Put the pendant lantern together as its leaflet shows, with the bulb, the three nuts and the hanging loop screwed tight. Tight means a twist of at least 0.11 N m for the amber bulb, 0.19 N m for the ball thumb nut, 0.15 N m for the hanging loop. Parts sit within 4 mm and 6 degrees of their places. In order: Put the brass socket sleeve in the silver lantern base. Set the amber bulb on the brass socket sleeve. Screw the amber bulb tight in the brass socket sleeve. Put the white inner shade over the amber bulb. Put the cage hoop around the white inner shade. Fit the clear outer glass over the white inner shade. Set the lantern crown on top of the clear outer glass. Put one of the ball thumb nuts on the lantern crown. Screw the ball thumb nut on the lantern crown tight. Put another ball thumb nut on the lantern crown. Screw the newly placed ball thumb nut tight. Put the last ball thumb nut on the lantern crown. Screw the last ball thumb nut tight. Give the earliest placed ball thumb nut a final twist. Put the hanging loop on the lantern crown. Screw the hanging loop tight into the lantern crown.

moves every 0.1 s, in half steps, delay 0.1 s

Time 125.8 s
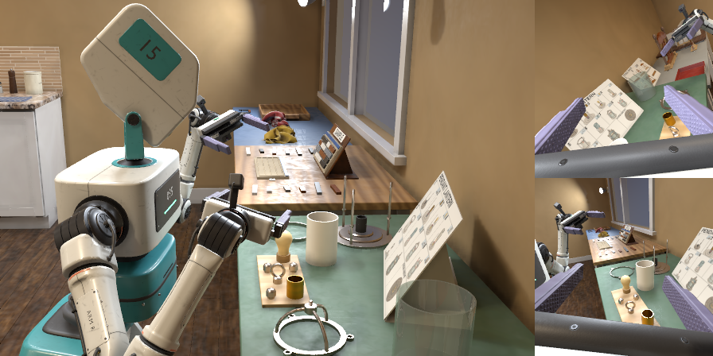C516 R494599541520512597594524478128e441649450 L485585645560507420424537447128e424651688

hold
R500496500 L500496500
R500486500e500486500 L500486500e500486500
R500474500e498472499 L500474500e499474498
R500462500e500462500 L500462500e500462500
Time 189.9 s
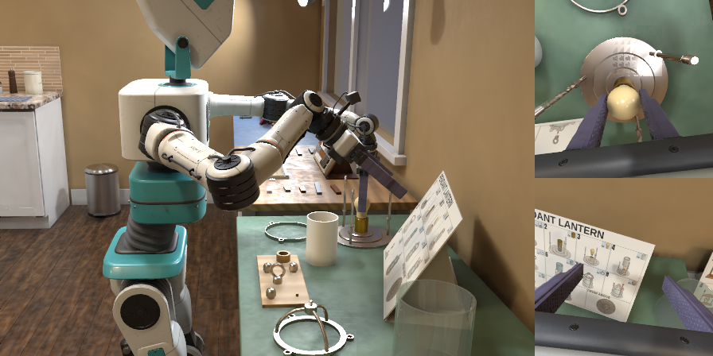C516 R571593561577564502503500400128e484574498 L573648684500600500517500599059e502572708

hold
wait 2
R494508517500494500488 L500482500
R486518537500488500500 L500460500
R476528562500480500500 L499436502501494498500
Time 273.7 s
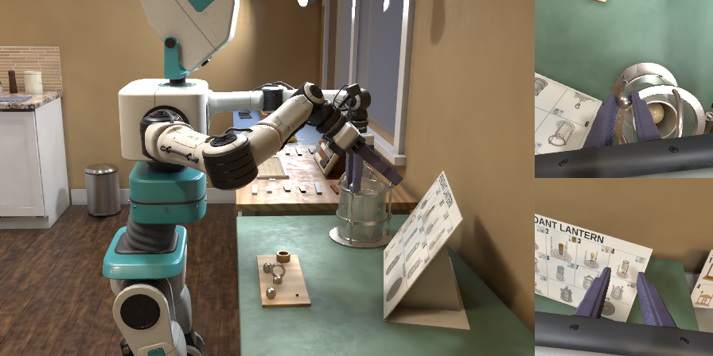C516 R572589561577564502502500400042e483564497 L562627664500600500470501595024e502566709

L502500500500602500510
L502500500500584500500
L502500500500560500500
L502500500500532500500
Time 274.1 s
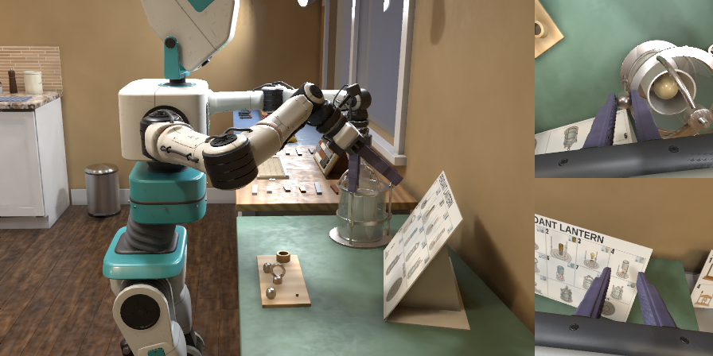C516 R572589561577564502502500400042e483564497 L562627664500600499538501593024e502566709

hold
hold
hold
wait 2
L500500500500478500500
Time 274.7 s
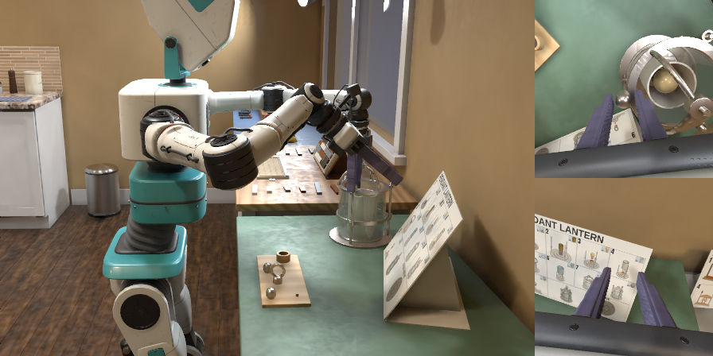C516 R572589561577564502502500400042e483564497 L563627664500600499546501589034e502565709

L500500500500452500500
L500500500500424500500
L500502500500404500500
L500500500500396500500
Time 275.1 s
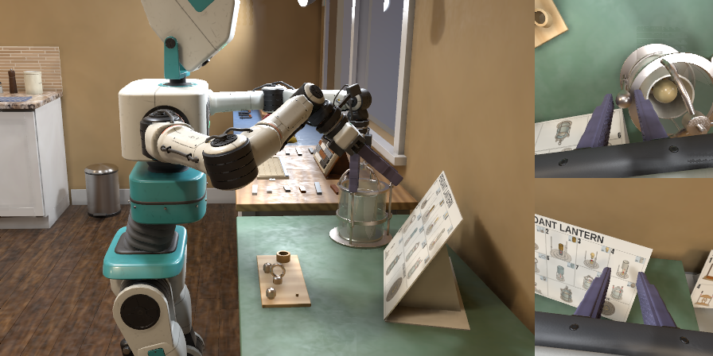C516 R572589561577564502502500400042e483564497 L563627664500600500512500599034e502566709

L500500500500394500500
L500500500500394500500
L500500500500394500500
L500500500500394500500
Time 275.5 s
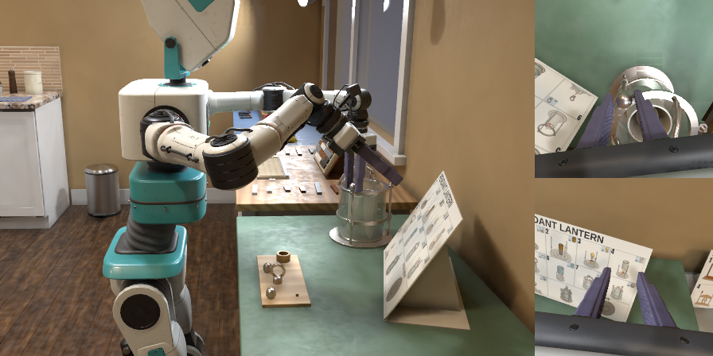C516 R572589561577564502502500400042e483564497 L563627664500600500437500578034e502566709

L500500500500394500500
L500500500500394500500
L500500500500394500500
L500500500500394500500
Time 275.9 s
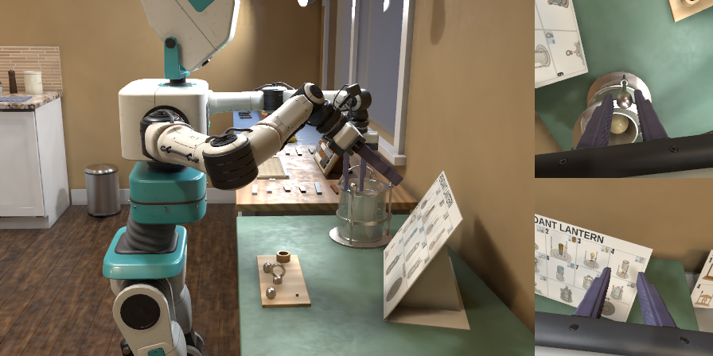C516 R572589561577564502502500400042e483564497 L563627664500600500400500507034e502566709

L500500500500394500500
L500500500500394498500
L500500500500394498500
L500500500500394500500
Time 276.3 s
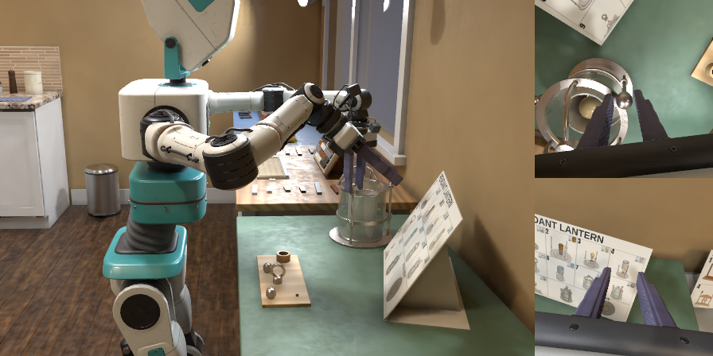C516 R572589561577564502502500400042e483564497 L563627664500600500427501432034e502566709

L500500500500394500500
L500500500500394500500
L498500500500394500500
L500500500500394500500
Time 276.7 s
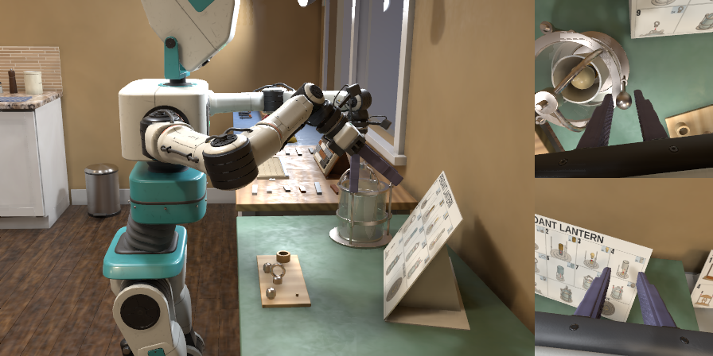C516 R572589561577564502502500400042e483564497 L563627664500600500500500400034e502567708

L500500500500394500500
L500500500500394500500
L500500500500398500466
L500500500500418500500
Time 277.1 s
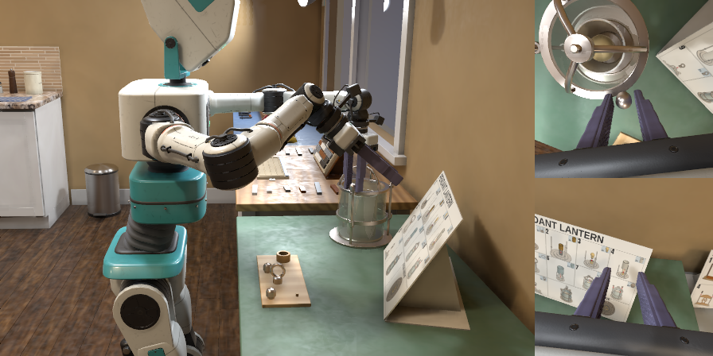C516 R572589561577564502502500400042e483564497 L562627664500600500573500431034e502567708

L500500500500444500500
L500500500500490500500
L500500500500536500500
L500500500500574500500
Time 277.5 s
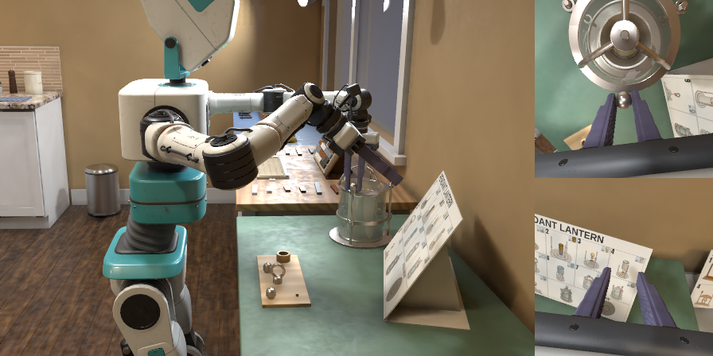C516 R572589561577564502502500400042e483564497 L562627664500600500594500465024e502568708

L500500500500598500500
L500500500500606500500
L500500500500606500500
L500500500500606500500
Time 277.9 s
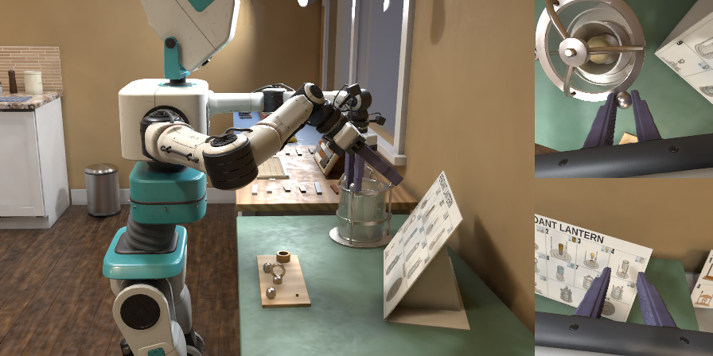C516 R572589561577564502502500400042e483564497 L562627664500600500551500414024e502567708

L500500500500606500500
L500500500500606500500
L500500500500606500500
L500500500500606500500
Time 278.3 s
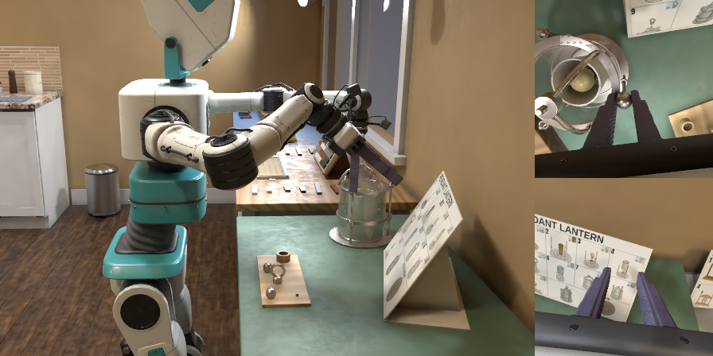C516 R572589561577564502502500400042e483564497 L562627664500600500472500404024e502567709

L500500500500606500500
L500500500500606500500
L500500500500606500500
L500500500500606500500
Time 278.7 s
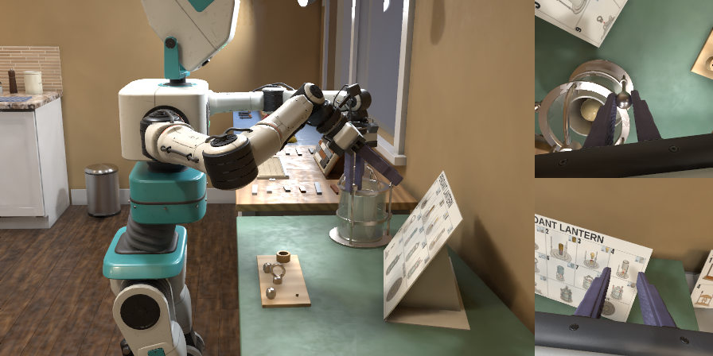C516 R572589561577564502502500400042e483564497 L562627664500600500411500455024e502566709

L502500500500606500500
L502500500500606500500
L502500500500606500500
L502500500500606500500
